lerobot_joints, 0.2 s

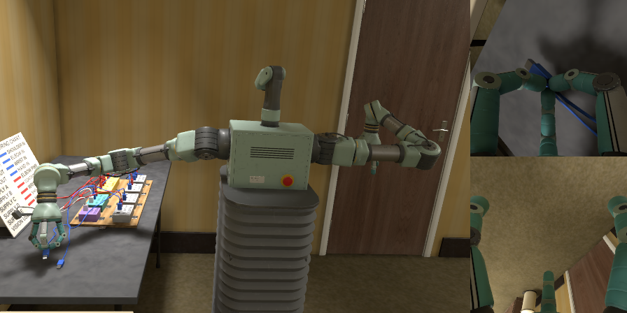R joints 98 100 -69 128 -133 149 150, 232 -473 274, 0 0 -100, 100 0 0, 142, tips 0 -82 147, 71 41 147, -71 41 147. L joints 51 59 119 77 -66 -89 141, -144 717 58, -46 -10 -88, 24 94 -23, 5, tips 0 9 132, 10 -6 131, -9 -6 132. Torso joints 314. Base. Camera -1268 252 719, 96 -10 -27, -9 -99 7
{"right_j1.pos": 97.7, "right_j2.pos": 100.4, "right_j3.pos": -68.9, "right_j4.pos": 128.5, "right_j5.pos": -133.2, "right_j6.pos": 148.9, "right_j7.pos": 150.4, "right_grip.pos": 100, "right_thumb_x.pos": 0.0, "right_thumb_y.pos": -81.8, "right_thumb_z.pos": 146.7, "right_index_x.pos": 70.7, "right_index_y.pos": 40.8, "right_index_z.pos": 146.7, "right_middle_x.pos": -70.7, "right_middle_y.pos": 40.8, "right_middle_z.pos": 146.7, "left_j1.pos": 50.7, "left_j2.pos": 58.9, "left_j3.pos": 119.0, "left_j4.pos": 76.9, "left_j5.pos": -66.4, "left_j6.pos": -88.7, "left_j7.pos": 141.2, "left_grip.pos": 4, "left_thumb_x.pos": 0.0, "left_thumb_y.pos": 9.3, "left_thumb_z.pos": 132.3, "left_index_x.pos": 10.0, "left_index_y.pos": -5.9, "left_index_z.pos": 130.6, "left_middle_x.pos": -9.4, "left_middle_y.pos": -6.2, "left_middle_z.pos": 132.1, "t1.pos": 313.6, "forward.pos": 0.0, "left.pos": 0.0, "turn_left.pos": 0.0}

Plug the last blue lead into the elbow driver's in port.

{"right_j1.pos": 97.7, "right_j2.pos": 100.4, "right_j3.pos": -68.9, "right_j4.pos": 128.5, "right_j5.pos": -133.2, "right_j6.pos": 148.9, "right_j7.pos": 150.4, "right_grip.pos": 100, "right_thumb_x.pos": 0.0, "right_thumb_y.pos": -81.8, "right_thumb_z.pos": 146.7, "right_index_x.pos": 70.7, "right_index_y.pos": 40.8, "right_index_z.pos": 146.8, "right_middle_x.pos": -70.7, "right_middle_y.pos": 40.8, "right_middle_z.pos": 146.8, "left_j1.pos": 56.7, "left_j2.pos": 60.7, "left_j3.pos": 110.2, "left_j4.pos": 79.6, "left_j5.pos": -66.1, "left_j6.pos": -94.0, "left_j7.pos": 140.0, "left_grip.pos": 0, "left_thumb_x.pos": 0.0, "left_thumb_y.pos": 4.3, "left_thumb_z.pos": 129.3, "left_index_x.pos": 6.0, "left_index_y.pos": -3.9, "left_index_z.pos": 128.6, "left_middle_x.pos": -3.4, "left_middle_y.pos": -2.2, "left_middle_z.pos": 128.1, "t1.pos": 313.7, "forward.pos": -0.3, "left.pos": 0.0, "turn_left.pos": 0.0}
